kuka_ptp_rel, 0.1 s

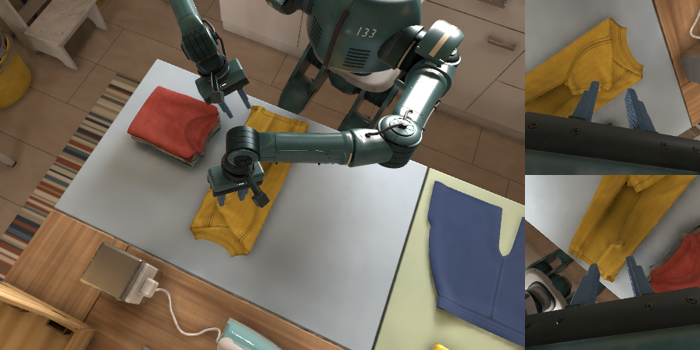R joints 112 40 -97 102 -56 79 -1, 419 -87 172, -11 36 -93, 86 -43 -27, 40. L joints 105 10 -97 60 -84 85 -71, 604 51 151, 22 -1 -98, 85 -49 20, 40. Torso joints 331. Base. Camera 780 267 978, -30 -22 -93, -64 77 2

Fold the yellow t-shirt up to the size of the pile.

R: PTP_REL {A1 0.08, A2 -0.14, A3 0.01, A4 0.05, A5 -0.01, A6 -0.02, A7 0.18}
L: PTP_REL {A1 0.04, A2 0.25, A3 0.03, A4 0.32, A5 0.00, A6 -0.04, A7 0.09}
SET_base({forward 7.1, left -11.4, turn_left 1.67})
